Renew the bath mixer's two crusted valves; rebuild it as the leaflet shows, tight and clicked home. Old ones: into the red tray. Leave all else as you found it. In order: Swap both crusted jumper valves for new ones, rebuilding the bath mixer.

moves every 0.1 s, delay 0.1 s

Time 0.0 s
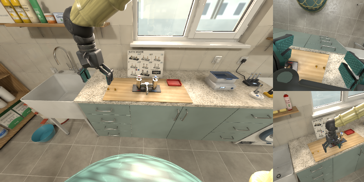C542 R451566341500600500401500516112e550465288

hold
B504500506
B513500521
R499501502 B523501538
R498502504 B529501549
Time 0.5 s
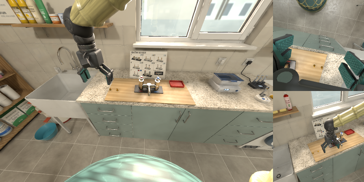C542 R451566341499600501401499516112e551465287

B529501547
B523501538
B513500521
hold
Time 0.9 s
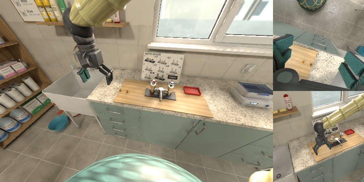C542 R450566341500600500401500516112e550465287

R502499497
hold
hold
R499500501
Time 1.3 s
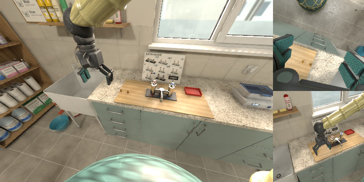C542 R451566341500600501401500516112e550465288

hold
hold
hold
hold
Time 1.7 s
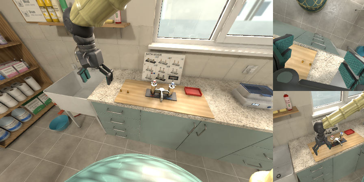C542 R451566341500600500401500516112e550465288

R507503505500500500460
R515506511500500500460
R525510519499501500460
R533514525499501500460
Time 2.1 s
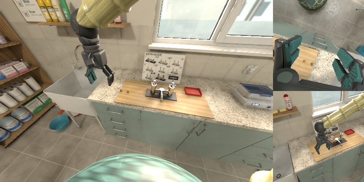C542 R455568344500600500401499516072e552466289

R537516528500501500469e525509513
R540516530e526510513
R541516531e525511513
R540517530e523511512
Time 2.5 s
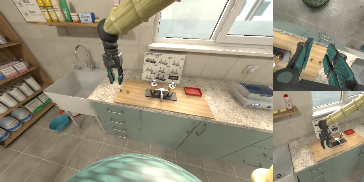C542 R474575358499600500402499518036e565471296

R540517531500501499500e523511512
R540516531e522512512
R541517531e523513511
R540517530501501500500e522513510
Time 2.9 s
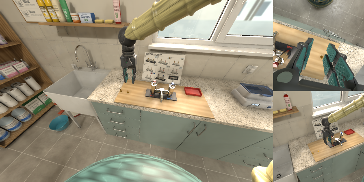C542 R489582370500600499402500518036e573475300

R540517530e521514510
R540516530e520515511
R540517531500501499500e520516511
R541517531e519516511
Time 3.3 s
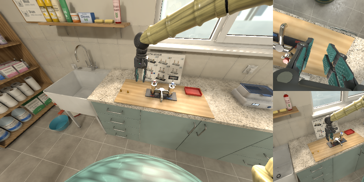C542 R507589384499600500402499519036e583482305

R540517531e518517511
R539516530501501500500e518517511
R539516529e517517510
R536515527e514516509
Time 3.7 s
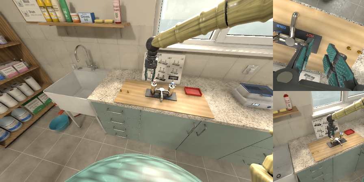C542 R525597397499600499402500521036e592490310

R528512522e510514508
R518507515501501499500e507510506
R509503507e503504503
hold
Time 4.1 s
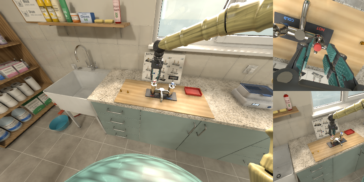C542 R536602406500600500402500522036e597496314

R499499500500500500500
hold
R500501500
R499507500
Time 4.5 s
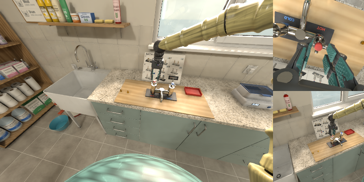C542 R536602406500600500402500522036e597497314

R499512501
R499515501
R499514500
R499509499
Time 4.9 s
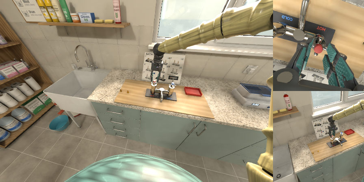C542 R536607406500600500402500522036e597498316

R499504499
hold
hold
R500500500500500500464
hold
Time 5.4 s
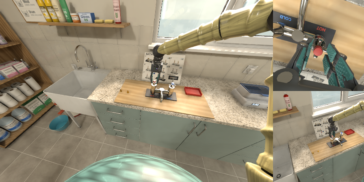C542 R536609406500600500402500522036e596499317

hold
hold
hold
hold
hold
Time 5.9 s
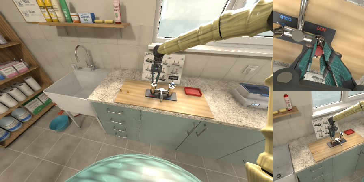C542 R536609406500600500402500522019e596499317

hold
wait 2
R499491500
R499484497
R498483482e505487486
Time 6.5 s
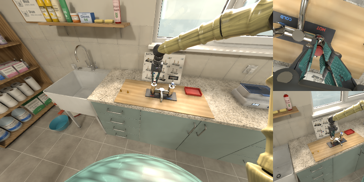C542 R536607406500600500402500522018e596498316

R497492466e509485481
R497508459e509487482
R496524459e506492489
R496536467e501499499
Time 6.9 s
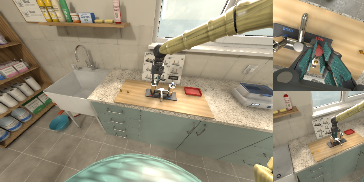C542 R535607392500600501402500522018e599492309

R497542475e498505506
R498547481e495511513
R499549486e492514517
R499547492e491516519
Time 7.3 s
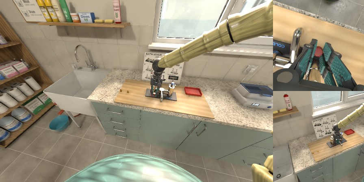C542 R534626382500600500402500522018e598494311

R499542496e491516518
R499530498e493512514
R500519499e495508509
R500510500e497504504
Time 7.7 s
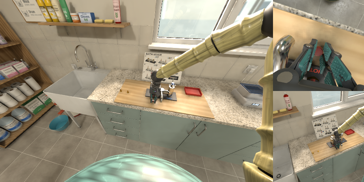C542 R534643380500600500402500522018e594501319

R500506500e498503502
Re500501501
hold
hold
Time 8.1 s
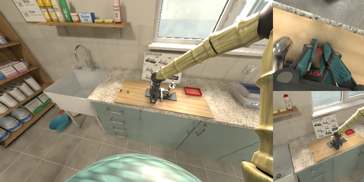C542 R534644380500600500402500522018e594502320

hold
R500501500500500500518
hold
hold
hold
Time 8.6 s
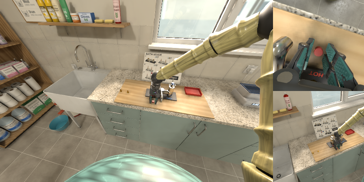C542 R534644380500600500402500522037e594502320

hold
hold
R500491500
R500480501500499500526
R500466505500494500500e511490487
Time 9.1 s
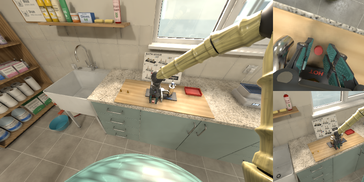C542 R534642380500600500402500522037e594501319

R500456510500489500500e517492485
R501451514500484500500e519493485
R502450516500482500500e518495486
R501448517500481500500e515496488
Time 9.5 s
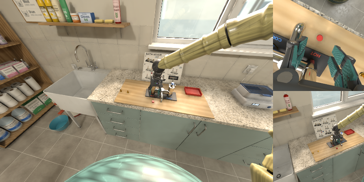C542 R534623385500600500400500503063e600497313

R501448518500481500500e512498491
R502449522500481500500e509500495
R502456526500481500500e505504501
R502483531500481500500e500514513
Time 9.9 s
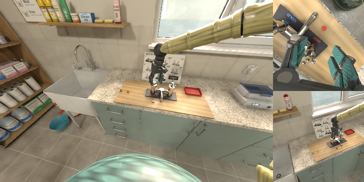C542 R535600393499600500403500475063e606496309

R502509534499481499500e497524523
R502524527499483499500
R501524517500486500500
R501514506501492500500
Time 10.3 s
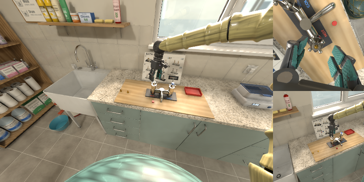C542 R536603405500600499413500450063e606504315

hold
R499500500
hold
hold
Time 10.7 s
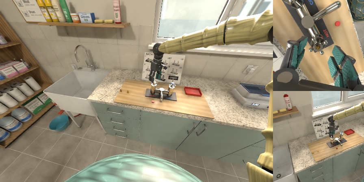C542 R536606406500600500416500446062e606507318

hold
R500508500
R501517500
R501521500
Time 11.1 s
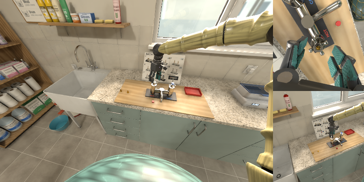C542 R536608407500600500416500446062e606507319

R500518500e502509505
R499512500
R499506500
hold
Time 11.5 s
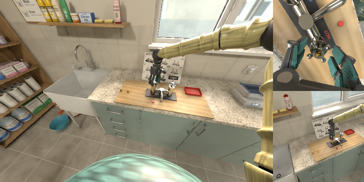C542 R536615407500600500416500446063e606510321

hold
R500499499500500500460
R500500500500500500460
R500500500500500500460
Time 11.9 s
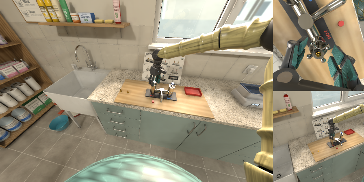C542 R536615406500600500416500446055e606510321

R500500500500500500460
R500500500500500500490
R500500500500500500490
R500500500500500500490
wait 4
R500493500
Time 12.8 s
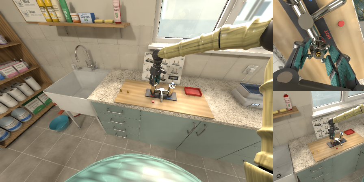C542 R536615407500600500416500446046e606510321

R500485500
R499474500
R497469497e501488490
R487475483e500486489
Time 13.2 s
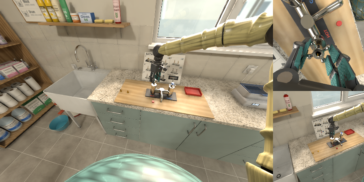C542 R536607406500600500416500446046e606508319

R476489469500500500500e497484489
R472509465e493488495
R474526468e491496502
R479539473e491504508
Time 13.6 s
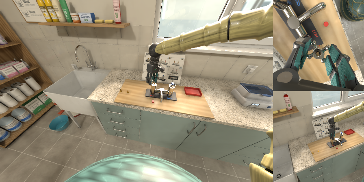C542 R527606394500600501416501446046e605502315

R483544478e490509512
R486546482e489512514
R488547485e488513515
R491545487e489514516
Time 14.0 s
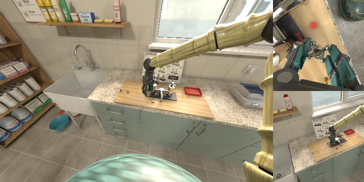C542 R520625385500600500416500446046e600504320

R494540491e490514515
R496529495e493512511
R499519498
R500510500
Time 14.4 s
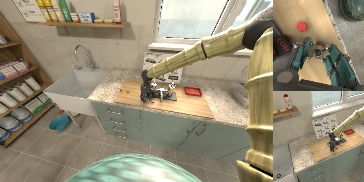C542 R517642382500600500416500446046e595511327

R500505500
R500502500
hold
hold
R500501500500500500516
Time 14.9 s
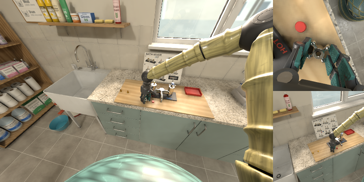C542 R517643382500600500416500446046e594512327

hold
hold
hold
hold
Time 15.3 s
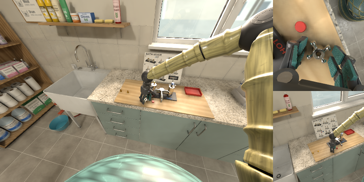C542 R517644382500600500416500446062e594512327

hold
R500485500
R500470500500501500500e507486488
R502457503500507500500e508480483
R505452507500514500500e506477481
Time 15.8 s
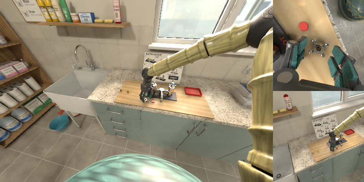C542 R518635382500600500415500448062e596509325

R509450512500519500500e505477480
R512452516500522500500e503479482
R517457524500523500500e502484486
R522465530499523500500e501490491
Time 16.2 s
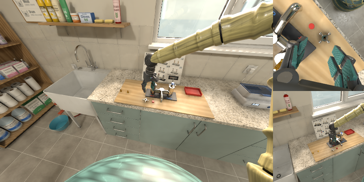C542 R522614388500600501403500475062e598499316

R526479534499523500500e499498498
R527489536500523499500e497502503
R522497529500520499500
R516501521501517499500
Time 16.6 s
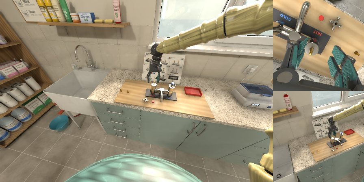C542 R533605403500600500400500510062e598497314

R508501510501510499500
hold
hold
hold
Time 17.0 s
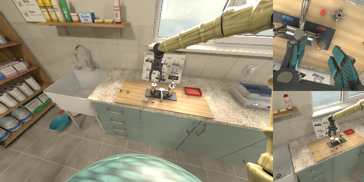C542 R537605407500600500402500522062e596497316

R499509500
R499518499
R499527499e501512509
R500532499
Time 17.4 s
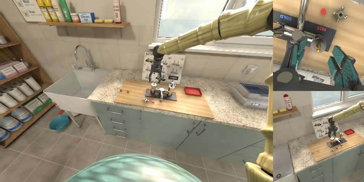C542 R536611406500600500402500522062e596498317

R500529500
R500521500
R499511500
R500504499
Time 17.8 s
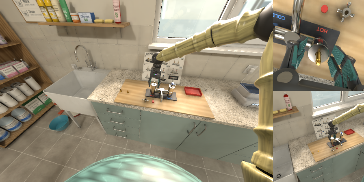C542 R536622406500600500402500522062e595503321

R500501500
hold
R499500500500500500460
R500500499500500500460
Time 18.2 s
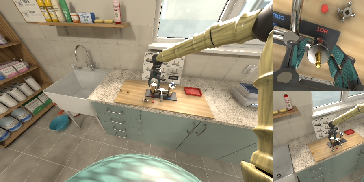C542 R536622406500600500402500522062e595504321

R500500499500500500460
R500500500500500501490
R500500500500500501490
R500500500500500500490
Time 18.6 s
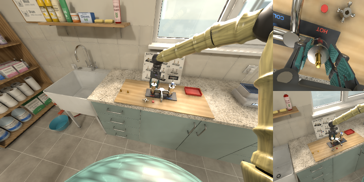C542 R536622406500600500402500522043e595504321

hold
R499500500
hold
hold
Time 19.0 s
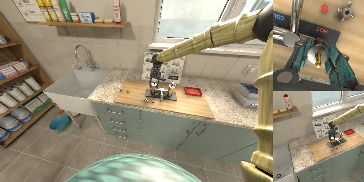C542 R536623406500600500402500522043e595504321

hold
R500492500
R500484500
R500473500e504491492
R499465500e505488489
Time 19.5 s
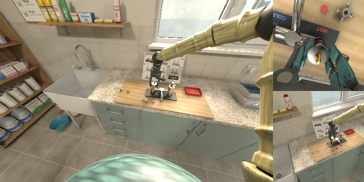C542 R536618406500600500402500522043e596501319

R500458500e503485487
R497458498e500485487
R483472492e492487491
R468492484e483490498
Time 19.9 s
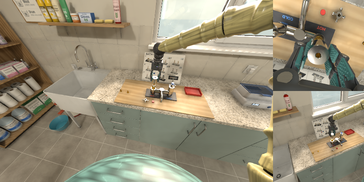C542 R536603406500600501402500522043e597496314

R461511482e479494504
R462521482e478498508
R465528483e479503510
R468530483e478505511
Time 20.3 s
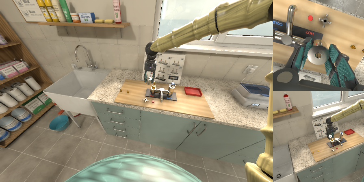C542 R521605399500600500402500522043e589493315

R469532484e477506512
R469533485e477507513
R471535486e476509514
R474536487e476511514
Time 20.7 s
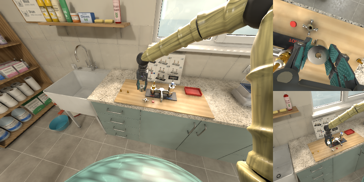C542 R507619392500600500402500522043e578496321

R480535489e479512513
R485533492e483513512
R492526496
R498518499
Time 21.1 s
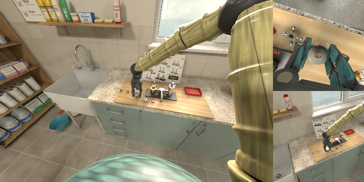C542 R498634388500600500402500522043e568501327

R501510500
R501505499
R500502499
hold
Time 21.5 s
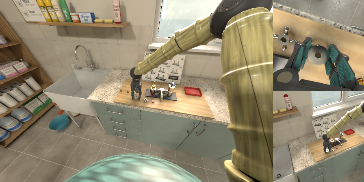C542 R498640387500600500402500522043e566503329

hold
R499502500500500500519
hold
hold
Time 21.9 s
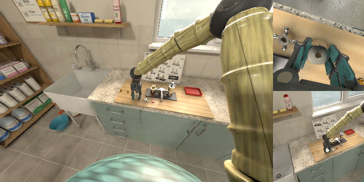C542 R497640387500600500402500522045e566503329

hold
hold
hold
hold
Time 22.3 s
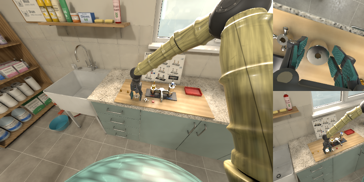C542 R497640387500600500402500522063e566503329

R500494500
R500488500
R500480499
R502473500500501500480e510489491
